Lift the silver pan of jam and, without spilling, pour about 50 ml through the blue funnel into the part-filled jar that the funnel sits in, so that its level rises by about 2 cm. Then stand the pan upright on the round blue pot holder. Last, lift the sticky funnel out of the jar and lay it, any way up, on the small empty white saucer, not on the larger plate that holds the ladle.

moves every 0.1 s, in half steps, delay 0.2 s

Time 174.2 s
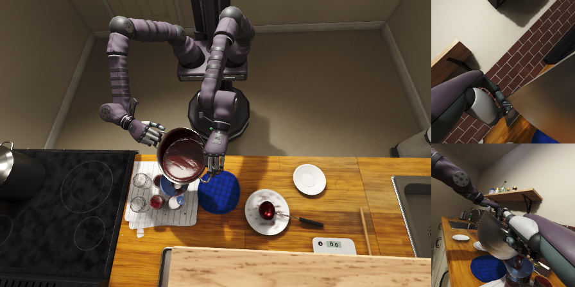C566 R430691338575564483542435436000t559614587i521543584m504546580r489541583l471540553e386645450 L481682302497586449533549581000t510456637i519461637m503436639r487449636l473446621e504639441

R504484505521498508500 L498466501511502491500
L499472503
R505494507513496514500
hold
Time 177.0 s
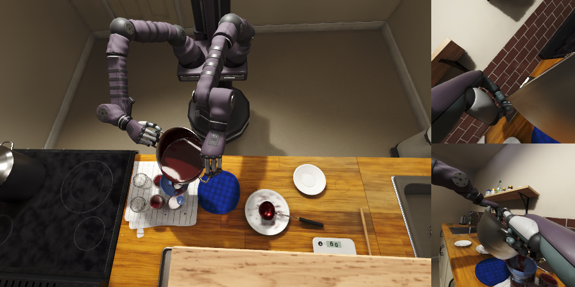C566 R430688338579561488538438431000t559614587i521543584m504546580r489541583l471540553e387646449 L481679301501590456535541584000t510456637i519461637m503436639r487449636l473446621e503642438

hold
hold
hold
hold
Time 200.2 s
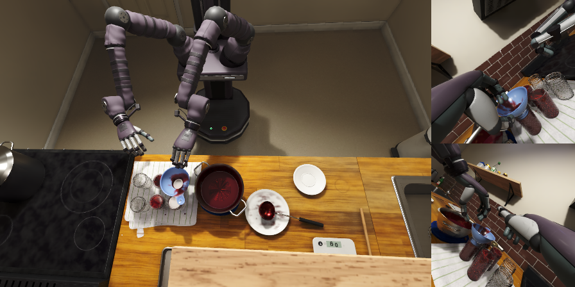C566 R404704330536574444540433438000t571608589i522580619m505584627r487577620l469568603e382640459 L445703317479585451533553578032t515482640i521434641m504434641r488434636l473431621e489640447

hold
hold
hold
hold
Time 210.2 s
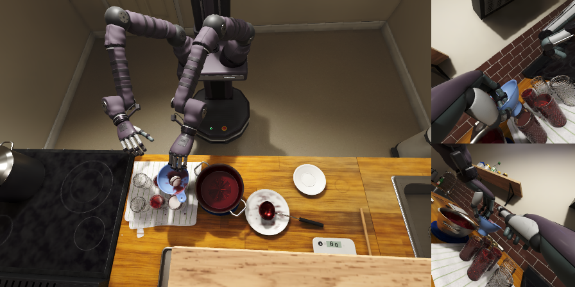C566 R404704330536574444540433438000t571608589i522580619m505584627r487577620l469568603e382640459 L442701311479585451533553578000t516466639i521451641m504453639r488452636l473454621e486646443

hold
hold
hold
hold
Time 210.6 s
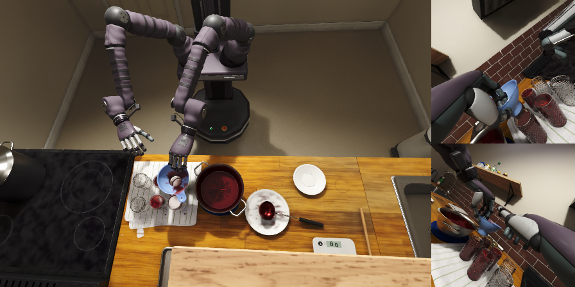C566 R404704330536574444540433438000t571608589i522580619m505584627r487577620l469568603e382640459 L442701311479585451533553578000t516466639i521451641m504453639r488452636l473454621e486646443

hold
hold
Li499509496m500503498
hold
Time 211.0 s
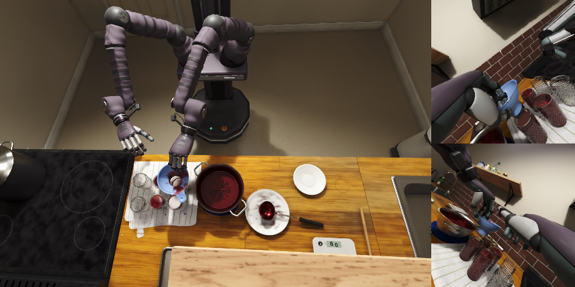C566 R404704330536574444540433438000t571608589i522580619m505584627r487577620l469568603e382640459 L442701311479585451533553578000t516466639i521451641m504453639r488452636l473454621e486646443

hold
L503498503
L514498503500498500500
L530498504500496500500
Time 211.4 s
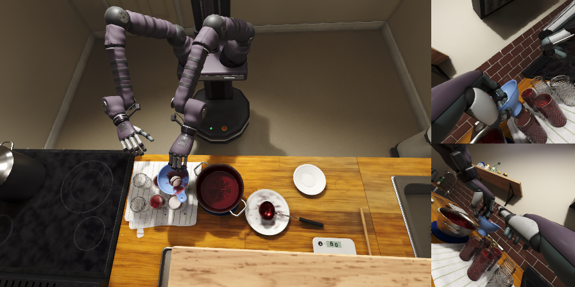C566 R404704330536574444540433438000t571608589i522580619m505584627r487577620l469568603e382640459 L442701311479585451533553578000t516466639i521451641m504453639r488452636l473454621e486646443

L559496505500492500500
L584496507500486500500
L608498508500482500500
L624498509500480500500
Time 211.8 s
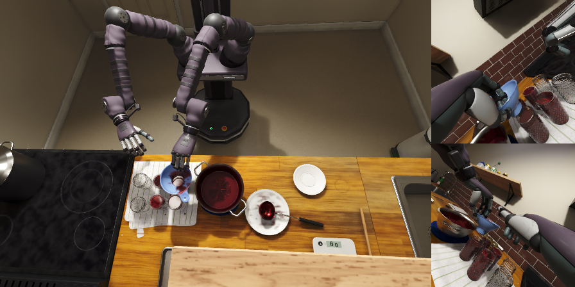C566 R404704330536574444540433438000t571608589i522580619m505584627r487577620l469568603e382640459 L448701311481585450531553579000t516466639i521451641m504453639r488452636l473454621e489643444

L632498508500478500500
L637496508500478500500
L635498509500478500500
L635498509500478500500
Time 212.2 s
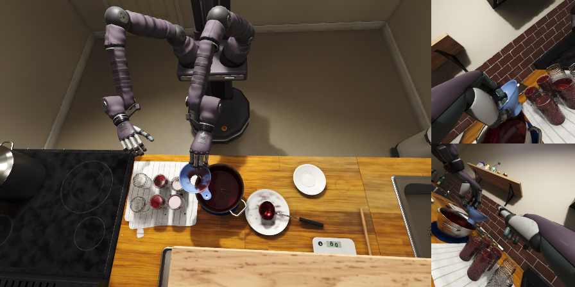C566 R404704330536574444540433438000t571608589i522580619m505584627r487577620l469568603e382640459 L469701312487585449521553582000t516466639i521451641m504453639r488452636l473454621e494638447

L635498509500476500500
L635498509500476500500
L635498509500476500500
L637498508500478500500t499487496r500502499
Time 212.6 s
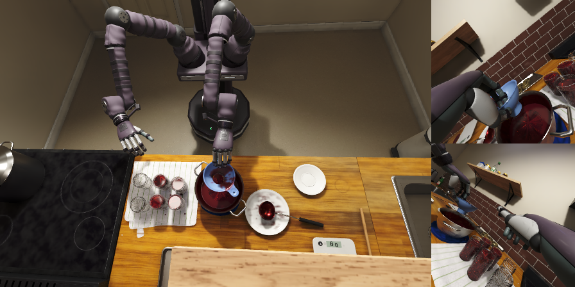C566 R404704330536574444540433438000t571608589i522580619m505584627r487577620l469568603e382640459 L491701313493585447510553584000t516466639i521451641m504453639r488452636l473454621e499634449

L637498508500478500500
L634498507500478500500
L634498507499478498500
L634498507499478498500
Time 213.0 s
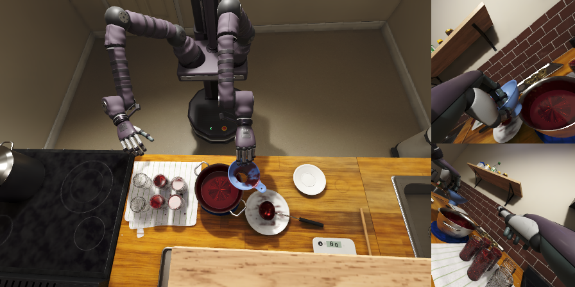C566 R404704330536574444540433438000t571608589i522580619m505584627r487577620l469568603e382640459 L514701314500585447499553585000t516466639i521451641m504453639r487452636l473454621e505632448

L635498509499478498500
L635500509500476500500
L630506509500478500500
L623514507500480500500
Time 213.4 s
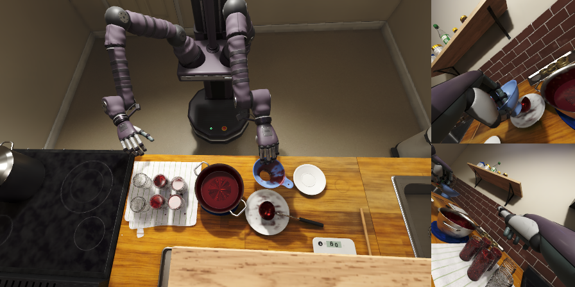C566 R404704330536574444540433438000t571608589i522580619m505584627r487577620l469568603e382640459 L537701315508585447488553584000t516466639i521451641m504453639r487452636l473454621e510633446

L614532507500484500500
L605546505500488500500
L596564506500490500500
L591572504499492498500
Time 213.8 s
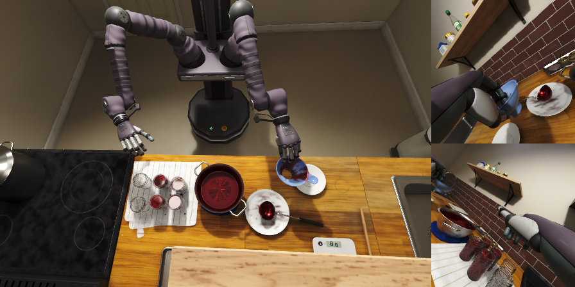C566 R404704330536574444540433438000t571608589i522580619m505584627r487577620l469568603e382640459 L558705316513585449479553582000t516466639i521451641m504453639r487452636l473454621e517635442

L587578506500494500500
L583578505498494501500
L577574506498494501500
L568568505
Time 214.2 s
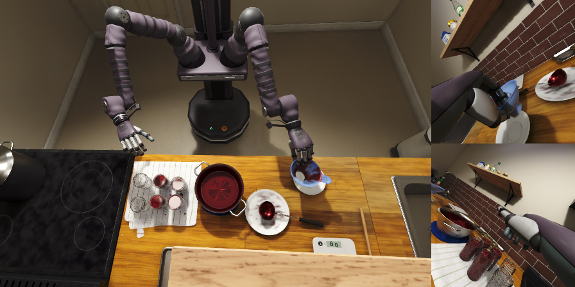C566 R404704330536574444540433438000t571608589i522580619m505584627r487577620l469568603e382640459 L574717316516585450475553581000t516466639i521451641m504453639r487452636l473454621e528640437

L550556504500496500500
L535546505
L517534504e505524481
L508526503
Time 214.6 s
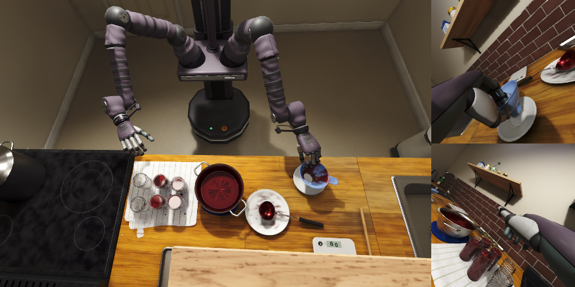C566 R404704330536574444540433438000t571608589i522580619m505584627r487577620l469568603e382640459 L585729316517585450473553580000t516466639i521451641m504453639r487452636l473454621e534646432

L501516502
L501508502
hold
hold
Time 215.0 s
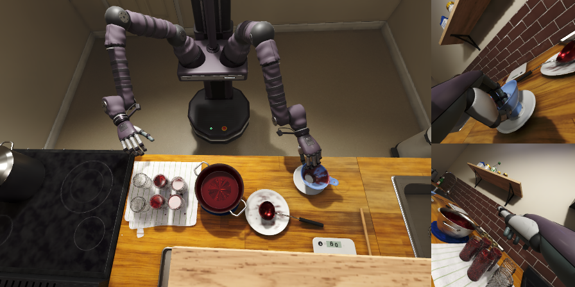C566 R404704330536574444540433438000t571608589i522580619m505584627r487577620l469568603e382640459 L586733316517585450472553580000t516466639i521451641m504453639r487452636l473454621e534648431

L499500503
hold
hold
hold
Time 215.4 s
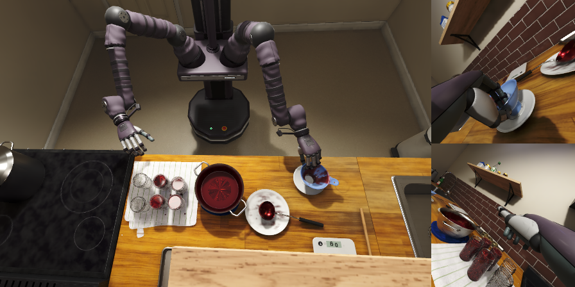C566 R404704330536574444540433438000t571608589i522580619m505584627r487577620l469568603e382640459 L586734317517585450472553580000t516466639i521451641m504453639r487452636l473454621e534648430

hold
L499498503
hold
hold
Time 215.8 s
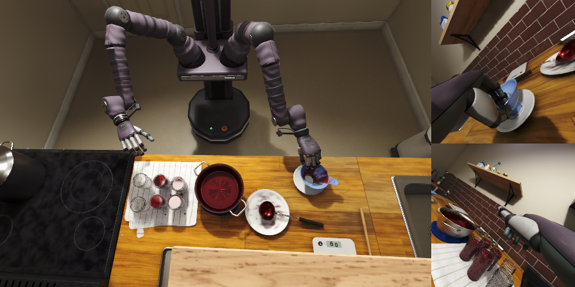C566 R404704330536574444540433438000t571608589i522580619m505584627r487577620l469568603e382640459 L586734317517585450473553580000t516466639i521451641m504453639r487452636l473455621e534648430

Lt499494498i500505498m500502499r500501500
Lt500499500i500501500m500501500r500501500
Lt500502500i500498500m500498500r500498500l500498500
Lt500504500i500495500m500495500r500495500l500495500
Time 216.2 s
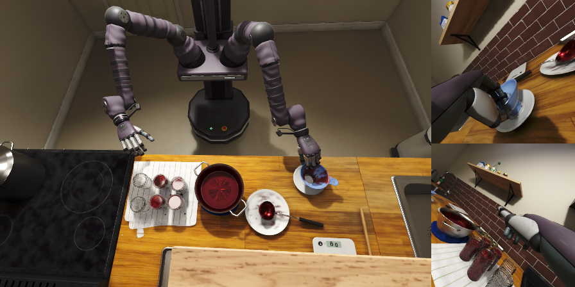C566 R404704330536574444540433438000t571608589i522580619m505584627r487577620l469568603e382640459 L586734317517585450472553580000t515466639i521451641m504453639r487452636l473454621e534648430

Lt500510500i500489500m500491500r499485501l500483500
Lt500514500i500486500m500485501r501490499l500480500
Lt500510500i500490500m500487501r501490499
Lr501495499
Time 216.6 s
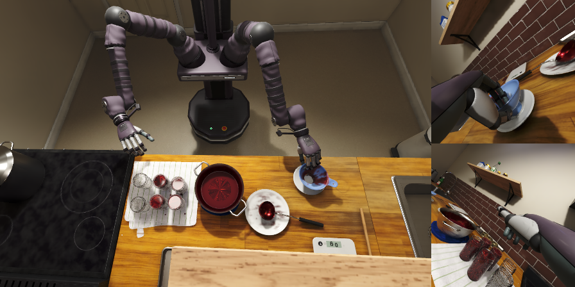C566 R404704330536574444540433438000t571608589i522580619m505584627r487577620l469568603e382640459 L586734317517585450472553580014t516473640i521443641m504447639r487442637l472444621e534648430

hold
hold
hold
hold
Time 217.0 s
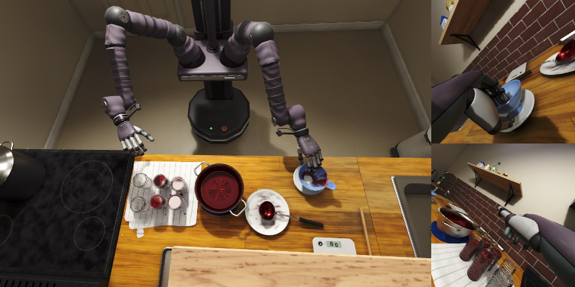C566 R404704330536574444540433438000t571608589i522580619m505584627r487577620l469568603e382640459 L586734317517585450472553580030t515481639i521436641m504436640r488435636l473433621e534648430

hold
hold
hold
hold
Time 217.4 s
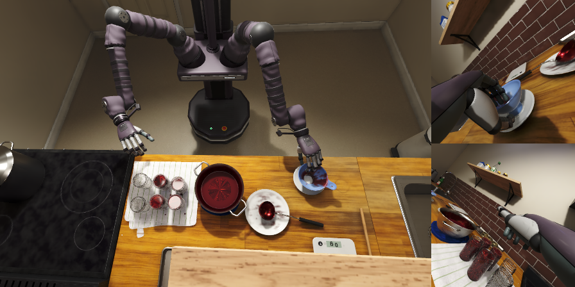C566 R404704330536574444540433438000t571608589i522580619m505584627r487577620l469568603e382640459 L586734317517585450472553580030t515481639i521436641m504436640r488435636l473433621e534648430

hold
hold
L498492505
L497482512
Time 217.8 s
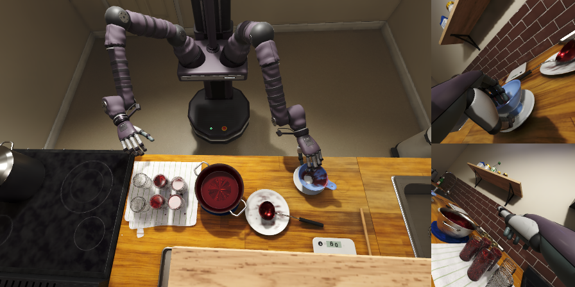C566 R404704330536574444540433438000t571608589i522580619m505584627r487577620l469568603e382640459 L586734317517585450472553580030t515481639i521436641m504436640r488435636l473433621e534648430

L494466520
L491452530
L490440542
L492434558
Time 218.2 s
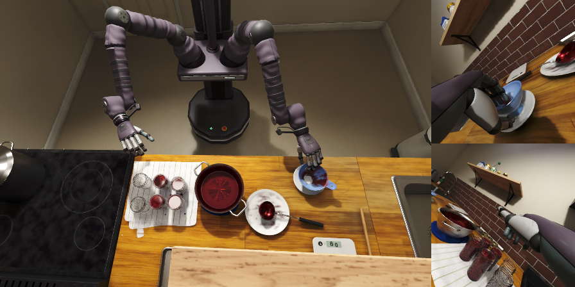C566 R404704330536574444540433438000t571608589i522580619m505584627r487577620l469568603e382640459 L585731318517585450472553580030t515481639i521436641m504436640r488435636l473433621e534644433

L497430573
L502426589
L503432588
L502446575
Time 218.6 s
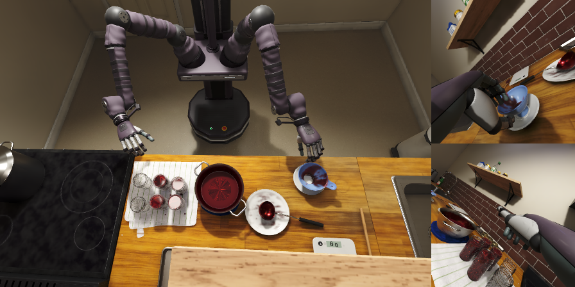C566 R404704330536574444540433438000t571608589i522580619m505584627r487577620l469568603e382640459 L584720328517585450473553580030t515481639i521436641m504436640r488435636l473433621e534632445

L503466551
L501482528
hold
hold
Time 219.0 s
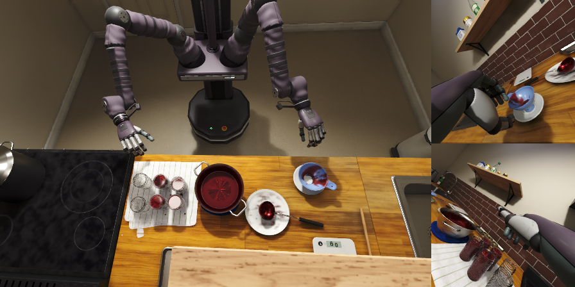C566 R404704330536574444540433438000t571608589i522580619m505584627r487577620l469568603e382640459 L584711340517585450472553580030t515481639i521436641m504436640r488435636l473433621e536625456

hold
hold
hold
hold
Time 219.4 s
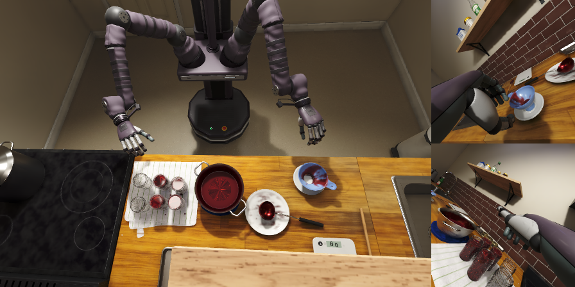C566 R404704330536574444540433438000t571608589i522580619m505584627r487577620l469568603e382640459 L584711340517585450472553580030t515481639i521436641m504436640r488435636l473433621e536625456

L501496502
hold
hold
L501498502
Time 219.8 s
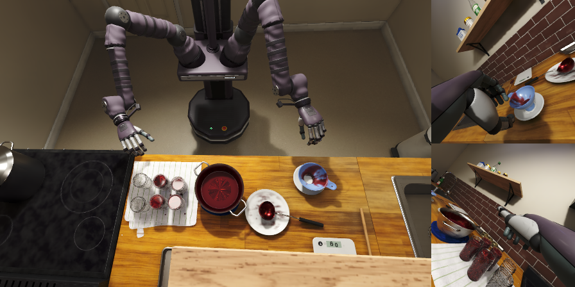C566 R404704330536574444540433438000t571608589i522580619m505584627r487577620l469568603e382640459 L584711340517585450472553580030t515481639i521436641m504436640r488435636l473433621e536625456

hold
hold
hold
hold
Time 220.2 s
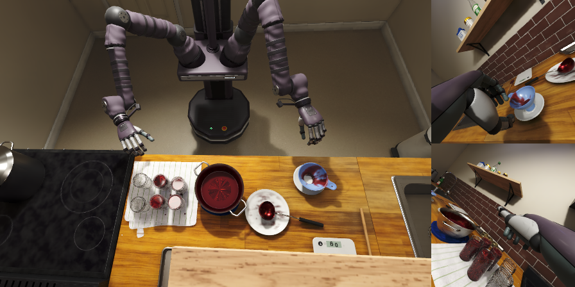C566 R404704330536574444540433438000t571608589i522580619m505584627r487577620l469568603e382640459 L584710340517585450472553580030t515481639i521436641m504436640r488435636l473433621e536625456

hold
hold
hold
hold
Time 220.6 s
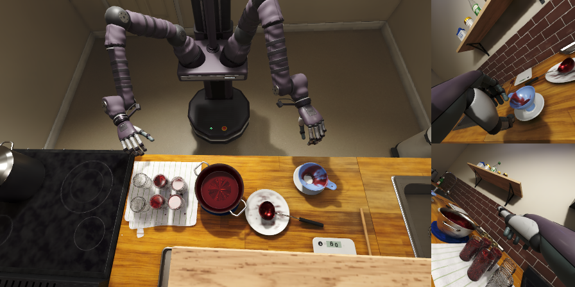C566 R404704330536574444540433438000t571608589i522580619m505584627r487577620l469568603e382640459 L584710340517585450472553580030t515481639i521436641m504436640r488435636l473433621e536625456

hold
hold
hold
hold
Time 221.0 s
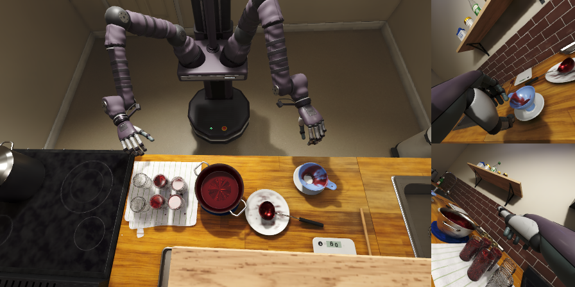C566 R404704330536574444540433438000t571608589i522580619m505584627r487577620l469568603e382640459 L584710340517585450472553580030t515481639i521436641m504436640r488435636l473433621e536625456

hold
hold
hold
hold
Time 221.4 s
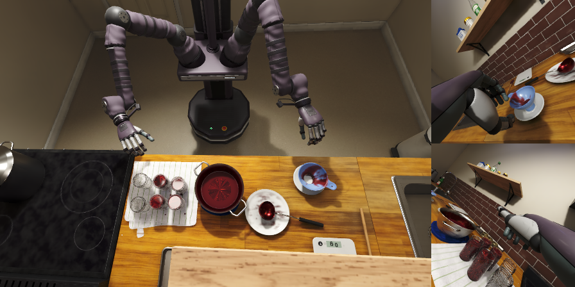C566 R404704330536574444540433438000t571608589i522580619m505584627r487577620l469568603e382640459 L584710340517585450472553580030t515481639i521436641m504436640r488435636l473433621e536625456

done
